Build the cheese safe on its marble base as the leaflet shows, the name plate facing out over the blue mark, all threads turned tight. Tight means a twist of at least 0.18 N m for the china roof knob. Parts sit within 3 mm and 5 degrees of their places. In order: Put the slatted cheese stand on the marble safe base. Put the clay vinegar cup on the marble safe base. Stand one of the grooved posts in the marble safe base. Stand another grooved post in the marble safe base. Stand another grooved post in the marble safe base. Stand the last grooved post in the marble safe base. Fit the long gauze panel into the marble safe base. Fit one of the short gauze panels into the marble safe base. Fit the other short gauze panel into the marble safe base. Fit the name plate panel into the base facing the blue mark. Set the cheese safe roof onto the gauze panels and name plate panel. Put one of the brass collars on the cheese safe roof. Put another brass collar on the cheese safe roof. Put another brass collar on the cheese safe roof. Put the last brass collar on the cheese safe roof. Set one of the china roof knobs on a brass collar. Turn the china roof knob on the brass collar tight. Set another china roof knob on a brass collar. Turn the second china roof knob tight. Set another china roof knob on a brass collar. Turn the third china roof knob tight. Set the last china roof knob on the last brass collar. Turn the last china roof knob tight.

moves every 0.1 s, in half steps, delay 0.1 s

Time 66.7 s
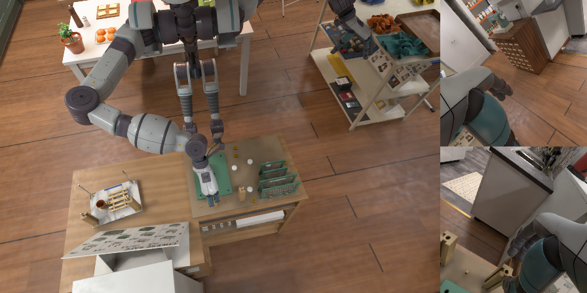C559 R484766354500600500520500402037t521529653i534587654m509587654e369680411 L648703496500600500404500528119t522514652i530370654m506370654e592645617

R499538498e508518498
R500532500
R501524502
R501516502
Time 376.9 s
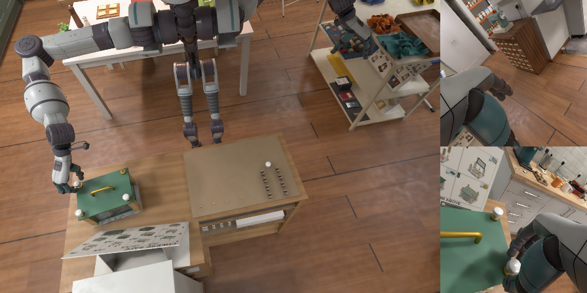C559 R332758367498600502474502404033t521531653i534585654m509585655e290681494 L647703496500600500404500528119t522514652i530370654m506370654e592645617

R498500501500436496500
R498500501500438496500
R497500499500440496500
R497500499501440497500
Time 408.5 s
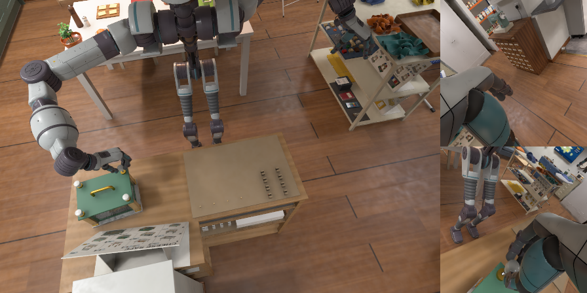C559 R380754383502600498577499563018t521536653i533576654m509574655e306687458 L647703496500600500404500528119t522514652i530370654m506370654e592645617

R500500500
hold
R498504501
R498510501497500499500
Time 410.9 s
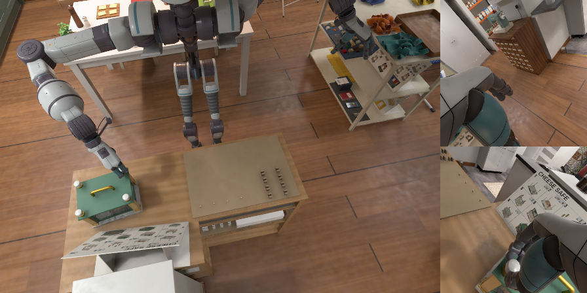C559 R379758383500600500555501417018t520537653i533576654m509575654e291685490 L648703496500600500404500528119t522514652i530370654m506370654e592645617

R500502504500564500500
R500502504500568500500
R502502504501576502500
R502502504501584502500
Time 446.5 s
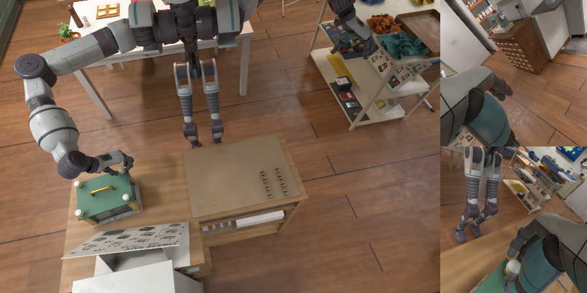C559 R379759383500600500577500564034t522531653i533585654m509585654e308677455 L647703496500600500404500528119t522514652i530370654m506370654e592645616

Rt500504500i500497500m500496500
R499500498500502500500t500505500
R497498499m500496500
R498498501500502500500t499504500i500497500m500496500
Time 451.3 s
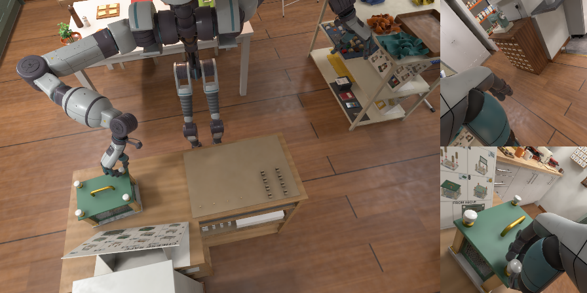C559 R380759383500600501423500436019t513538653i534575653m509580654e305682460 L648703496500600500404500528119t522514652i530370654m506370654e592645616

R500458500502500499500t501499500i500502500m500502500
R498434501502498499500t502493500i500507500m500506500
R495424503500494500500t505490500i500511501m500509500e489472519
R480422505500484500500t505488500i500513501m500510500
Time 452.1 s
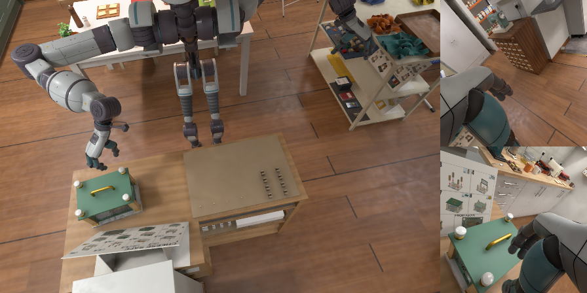C559 R372737385500600502437502422053t520522653i534595654m509596654e296677475 L648704495500600500404500528119t522514652i530370654m506370654e592645616

R426480518497452499500
R440486514499460498500
R455488508499470498500
R476494505499482498500
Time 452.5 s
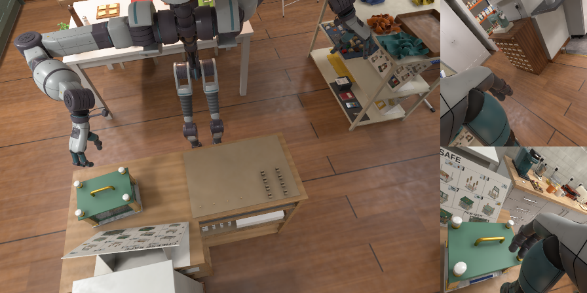C559 R357732388499600501467501406059t521518653i534598654m509598654e288680499 L647703496500600500404500528119t522514652i530370654m506370654e592645617

hold
hold
R499500498500500500500
hold
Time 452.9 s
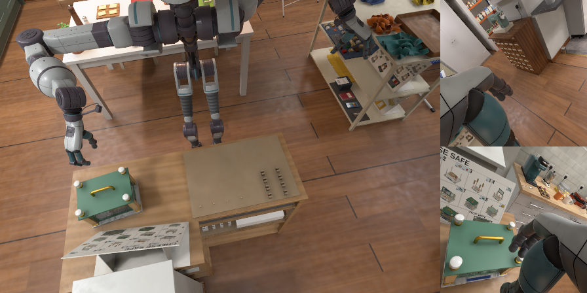C559 R354731389500600501474501403059t521518653i534598654m509598654e287680505 L648703496500600500404500528119t522514652i530370654m506370654e592645617

hold
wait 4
R499500503
hold
hold
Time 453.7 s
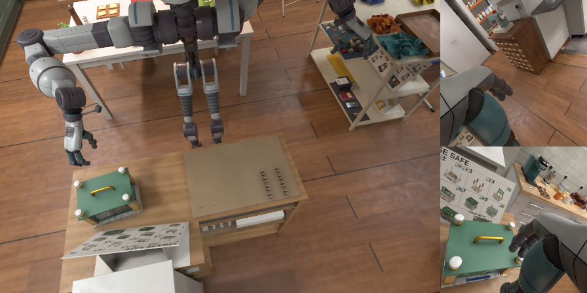C559 R354731389500600501474501403059t521518653i534598654m509598654e287680505 L648703496500600500404500528119t522514652i530370654m506370654e592645616

hold
hold
hold
hold
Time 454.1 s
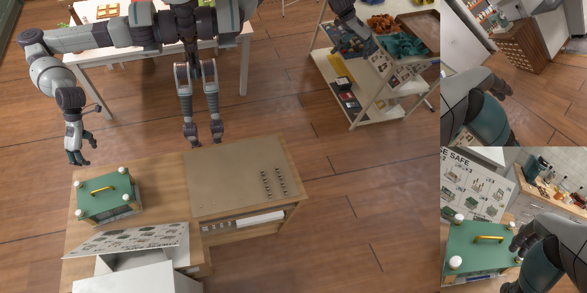C559 R354731389500600501474501403059t521518653i534598654m509598654e287681505 L648703496500600500404500528119t522514652i530370654m506370654e592645616

hold
hold
hold
hold
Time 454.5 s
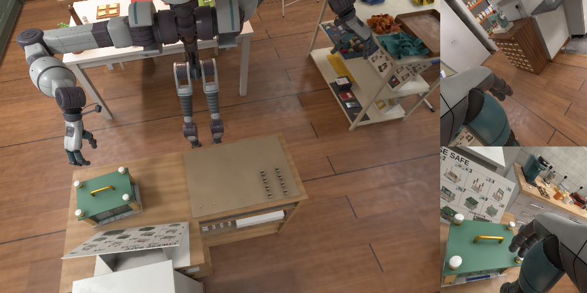C559 R354731389500600501474501403059t521518653i534598654m509598654e287681505 L648703496500600500404500528119t522514652i530370654m506370654e592645616

done
